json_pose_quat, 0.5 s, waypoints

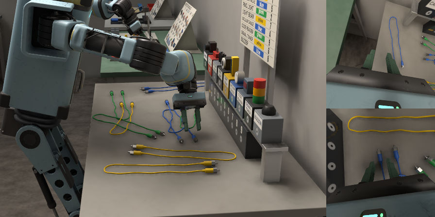R 481 -276 38, 6 -57 -82, -99 -10 0, 33. L 366 417 196, 57 1 -82, 2 -100 0, 33. Base. Camera 247 -1784 649, 8 94 -33, 100 -9 0
{"right": {"position": [0.481, -0.276, 0.038], "rotation": [0.198, 0.708, -0.640, 0.223], "gripper": 0.033}, "left": {"position": [0.366, 0.417, 0.196], "rotation": [0.002, -0.955, -0.009, -0.296], "gripper": 0.033}, "base": [0.000, 0.000, 0.000]}

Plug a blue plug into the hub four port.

{"right": {"position": [0.484, -0.293, 0.029], "rotation": [0.196, 0.710, -0.638, 0.224]}, "left": {"position": [0.366, 0.416, 0.196]}, "base": [-0.001, 0.000, 0.000]}
